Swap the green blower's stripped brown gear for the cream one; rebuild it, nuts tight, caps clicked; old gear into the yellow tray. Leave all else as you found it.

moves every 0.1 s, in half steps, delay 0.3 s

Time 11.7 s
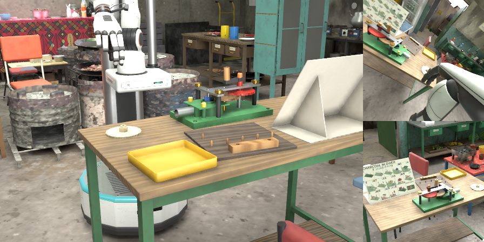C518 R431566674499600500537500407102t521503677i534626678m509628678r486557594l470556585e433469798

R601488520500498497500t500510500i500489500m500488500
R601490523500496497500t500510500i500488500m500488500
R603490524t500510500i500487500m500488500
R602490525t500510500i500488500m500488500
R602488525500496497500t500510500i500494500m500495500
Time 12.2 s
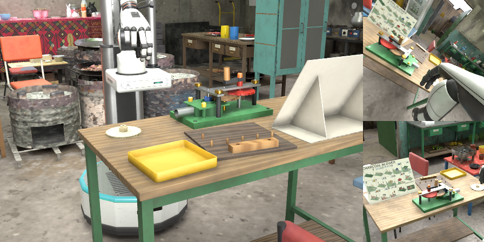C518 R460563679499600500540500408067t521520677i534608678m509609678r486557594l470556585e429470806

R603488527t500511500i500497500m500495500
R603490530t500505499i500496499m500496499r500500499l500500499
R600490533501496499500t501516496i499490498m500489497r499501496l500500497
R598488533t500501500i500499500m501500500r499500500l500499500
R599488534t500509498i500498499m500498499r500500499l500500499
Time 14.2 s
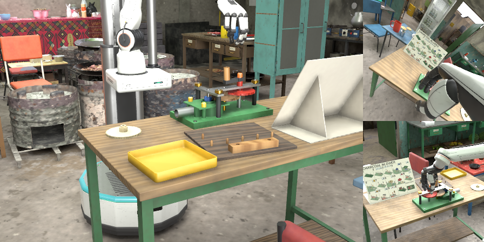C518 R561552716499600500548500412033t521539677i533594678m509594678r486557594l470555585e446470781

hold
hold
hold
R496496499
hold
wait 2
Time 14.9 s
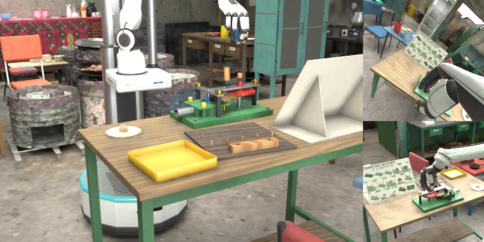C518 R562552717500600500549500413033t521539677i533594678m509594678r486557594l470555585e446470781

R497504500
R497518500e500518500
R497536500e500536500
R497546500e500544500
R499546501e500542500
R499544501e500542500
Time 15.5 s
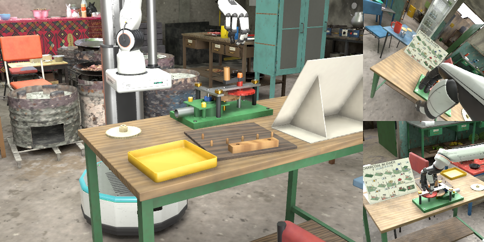C518 R561554717500600500549500413033t521539677i533594678m509594678r486557594l470555585e446471781

R497534500e500540500
R497518500e497534500
hold
hold
hold
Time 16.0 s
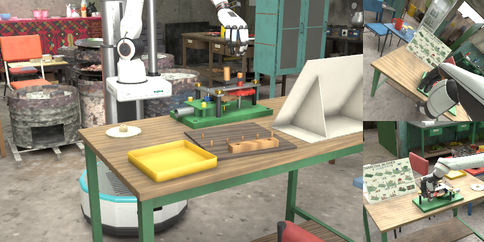C518 R561566717500600500549500413033t521539677i533594678m509594678r486557594l470555585e446483781

hold
hold
B503499500
B511495500
B522489500
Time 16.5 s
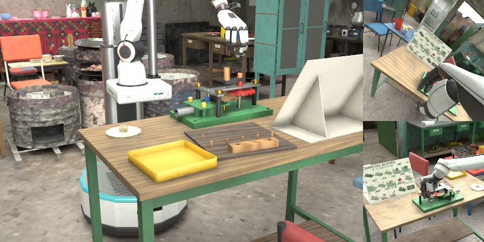C518 R561567717500600500549500413033t521539677i533594678m509594678r486557594l470555585e446485781

B533483500
B543479500
B549476500
B554473500
B556472500
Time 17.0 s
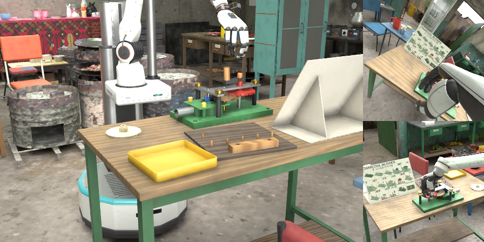C518 R560567708500600499549499413033t521539677i533594678m509594678r486557594l470555585e445485771

B557472500
B553474500
B548477500
B540481500
B531485500
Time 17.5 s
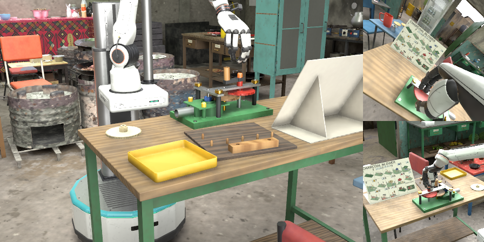C518 R558567675500600500549500413033t521539677i533594678m509594678r486557594l470555585e442485739

B519490500
hold
hold
hold
R499500499500500500500
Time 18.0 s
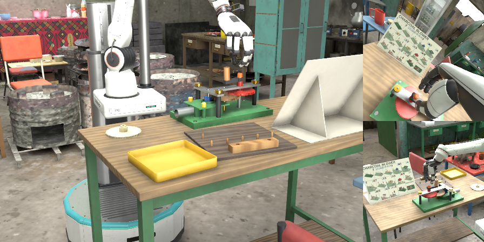C518 R556567653500600500549500413033t521539677i533594678m509594678r486557594l470555585e441485717

R497500497
hold
hold
hold
R503510497
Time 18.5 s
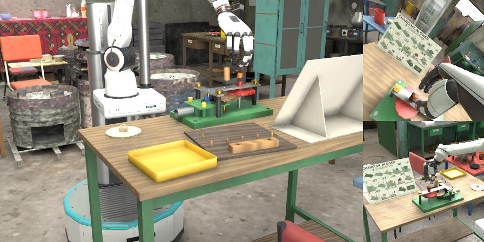C518 R556567653500600500549500413033t521539677i533594678m509594678r486557594l470555585e441485717

R505522494t500504500i500497500m500497500
R507536493t500507500i500494500m500495500
R504538496m500495500
R501534499t500505500i500494500m500495500
R497522500t500505500i500494500m500495500
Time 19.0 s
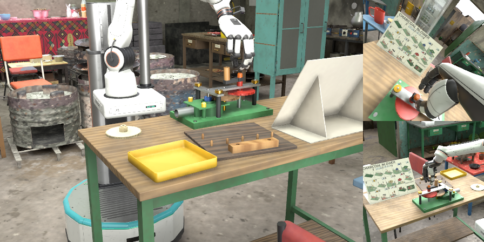C518 R557570652500600500549500413030t521541677i533593678m509593678r486557594l470555585e442485716

R496510502t500505500i500494500m500495500
R497502500t500499500i500494500m500495500
Ri500494500m500495500
Ri500494500m500495500
Rt501509498i499496499m500497499r500500499l500500499
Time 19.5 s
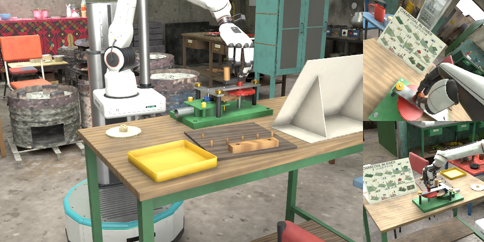C518 R557577652500600500549500413014t521548677i534583678m509584678r486557594l470555585e444486715

Rt502525492i498490495m499492495r500500496l500500497
Rt504538485i496484492m499485491l501500496
R497498500500498500500t504537485i496483493m499485492r500500496l501501496
Rt503532488i497485494m500487494r500500496l501501496
R499494499t503535486i497483493m499485493r500500496l501501496
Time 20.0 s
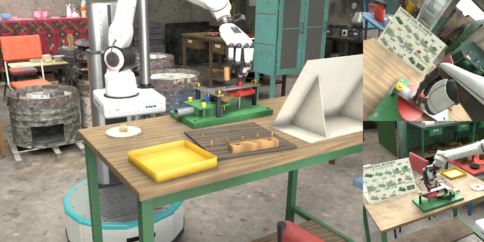C518 R558577652500600500549500413009t522549676i534579678m508581677r486557592l470556583e445486715

R499488499t504539483i496481492m499483492r500501496l501501497
R499482499i495482492m499483491r500501496l500501497
R499476499t504538483r500501496l500501497
R497480500t504537484r500501496l500501497
R497484500
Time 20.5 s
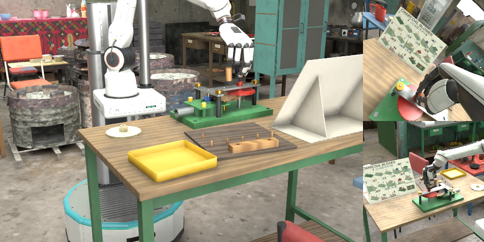C518 R558577652500600500549500413006t522551676i534578678m508581677r486558585l470557577e444486716

R497488500i496481492r499502498l500501498
hold
hold
R500478500r500502499
R499460501t503531487i495484493m499485492
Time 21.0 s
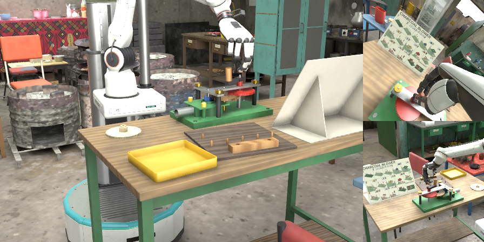C518 R557572652500600500549500413006t522552676i534578678m509581677r486559581l469559573e443486716

R500458508t502527489i496486494m499487493
R502470521t502524491i496487495m499488494
R510490539t502522492i497488495
R515514557t501521493i497489496m500489495
R524536571t501520493
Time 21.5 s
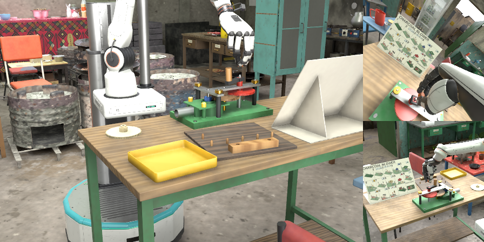C518 R558566653500600500549500413007t522552676i534578678m508581677r486561580l469559573e442485716

R530546577t501519494i497489496m500490496
R538552573i497490496
R543558569501500499500t501519494
R548562560t502519494
R552566550m500491496
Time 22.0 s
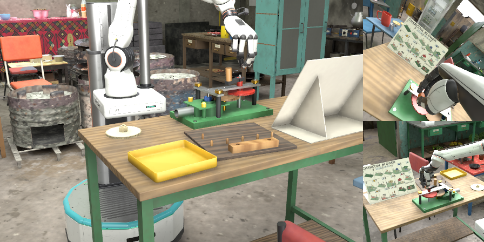C518 R565573670500600500549500413008t521551676i534579678m508581678r486561580l469559573e445486718

R557570541t502518494
R558572534
R556576525
R550578516
R539576508
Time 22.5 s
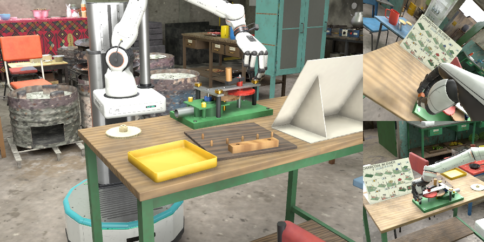C518 R580591684499600500549500413008t521550676i533579678m508581678r486561580l469559573e460491720

R524566503
R510548501
R503532500
R499514499
hold
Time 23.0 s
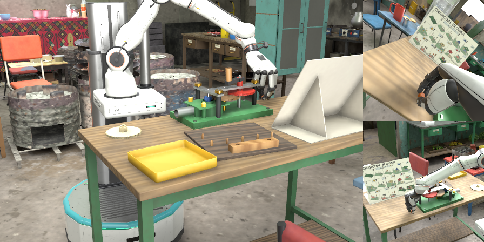C518 R590611688499600500549501413008t521550676i533579678m508581678r486561580l469559573e477500720

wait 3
R497500500
R497504500
R499508501
R497498500
hold
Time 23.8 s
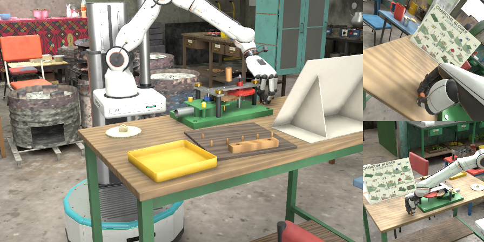C518 R591614688500600500549500413008t521551676i533579678m508581678r486561580l469559573e479501720

R499498499
hold
hold
hold
R499500501
R499502501t502513496i499493498m500493497
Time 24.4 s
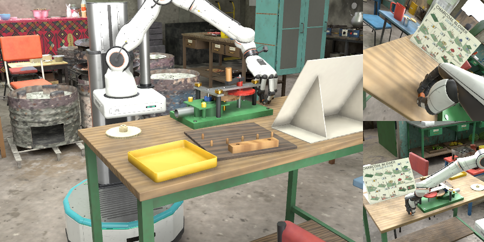C518 R591614688500600500549500413008t521551676i533579678m508582678r486561580l469559573e479501720

Rt501504499i500498499m500497499
Rt500499500i500501500m500501500
Rt500499500m500501500
R497502500t500498500i499502500m500501500
Rt500497500i499503500m500502500
Rt500493500i500508500m500506499r500499502l500499502
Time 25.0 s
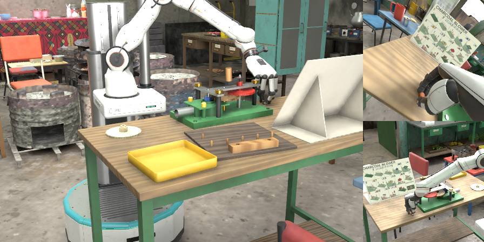C518 R591614688500600500549500413010t520550676i534580678m508583678r486561580l469559573e479501720

Rt501487500i500515500m500512499r500500505l500499504
Rt501486501i500516500m501510500r500499506l500498504
Rt501488501i500513500m501504501r500499504l501498507
Rr500496506l501498506
Rt501498500r500497508l501499507
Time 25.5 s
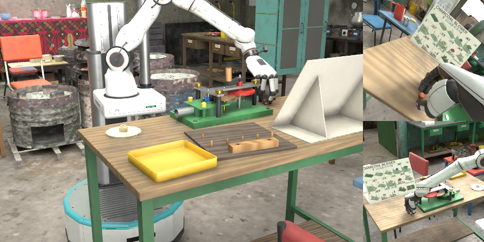C518 R591615688500600500549500413029t521541676i533591677m508593677r486561583l469558576e479501720

Rt500503500i501498500
hold
Rt500504501i500497501
R497498500t500498500i500500501m500505500
R499480499i500501500
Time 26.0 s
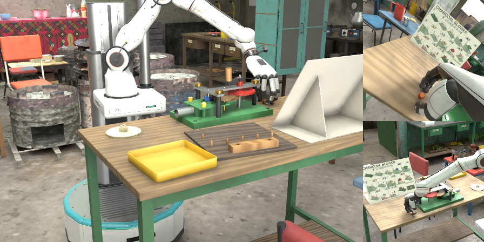C518 R591614688500600500549500413040t521535676i534599678m509594678r486557593l470556585e479501720

R496456499
R486426498
R474412495500500497500
R458406489
R443412483501500499500
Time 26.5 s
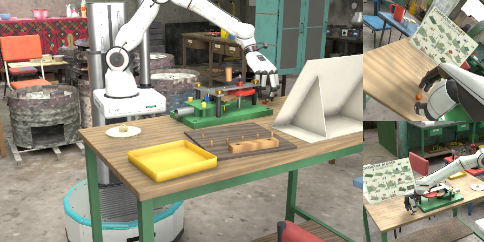C518 R590608688500600500549500413044t521533677i534599678m509599678r486557594l470556585e477500720

R437420472
R433426460503500500500
R433432449503500500500
R435438435501500499500
R442448425501500499500
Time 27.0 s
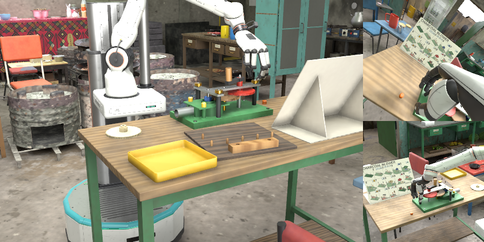C518 R577585683503600501549499413044t521533677i534599678m509599678r486557594l470556585e458490720

R448456417
R458464415501500499500
R468472419
R476484434500502500500
R483494454
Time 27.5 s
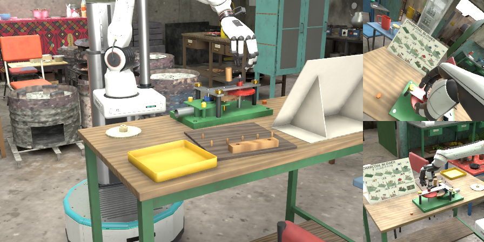C518 R562570664505600503550500413044t521533677i534599678m509599678r486557594l470556585e441485719

R491498478
R495498493499500499500
hold
hold
R499504501500494500500
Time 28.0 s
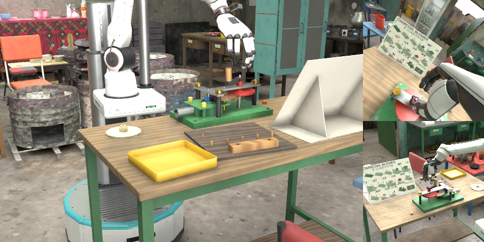C518 R557568651506600504549500413044t521533677i534599678m509599678r486557594l470556585e440485717

R500510500500488500500
R499516499500482500500
R497522500500478500500t500503500i500498500m500496500
R497534500500482500500t500506500i500496500m500494500
R497544500500488500500i500496500m500494500
